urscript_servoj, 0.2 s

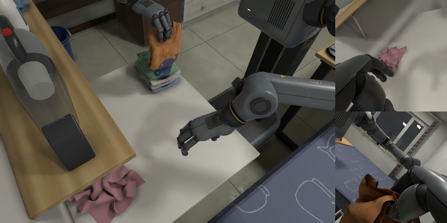R joints 89 85 -103 100 -6 66 76, 484 -140 980, -8 45 -89, -16 87 46, 2, tips 17 37 124, 24 55 125, 6 56 124, -13 51 121. L joints 49 77 -51 116 65 -52 32, 614 214 892, 5 -3 -100, -91 40 -6, 80, tips 17 1 123, 28 -95 125, 6 -95 124, -17 -94 121. Torso joints 545. Base. Camera 876 425 1496, -33 -47 -82, -81 58 0
servoj([1.5512, 1.4798, -1.7968, 1.7393, -0.1095, 1.1484, 1.3218]) # right
rq_move(249) # right
set_thumb([0.017, 0.037, 0.124]) # right
set_index([0.024, 0.055, 0.125]) # right
set_middle([0.006, 0.056, 0.124]) # right
set_ring([-0.013, 0.051, 0.121]) # right
servoj([0.8601, 1.3405, -0.8849, 2.0202, 1.1381, -0.9002, 0.5648]) # left
rq_move(44) # left
set_thumb([0.017, 0.001, 0.123]) # left
set_index([0.028, -0.095, 0.125]) # left
set_middle([0.006, -0.095, 0.124]) # left
set_ring([-0.017, -0.094, 0.121]) # left
set_torso([0.545])
set_base([0.000, 0.000, 0.0000])

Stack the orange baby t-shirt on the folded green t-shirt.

servoj([1.5318, 1.4747, -1.8010, 1.7328, -0.1148, 1.1457, 1.3012]) # right
rq_move(255) # right
set_thumb([0.020, 0.063, 0.113]) # right
set_index([0.023, 0.042, 0.119]) # right
set_middle([0.006, 0.050, 0.121]) # right
servoj([0.8623, 1.3374, -0.8850, 2.0183, 1.1417, -0.9004, 0.5584]) # left
set_index([0.028, -0.094, 0.124]) # left
set_middle([0.006, -0.094, 0.124]) # left
set_base([0.000, 0.000, 0.0001])
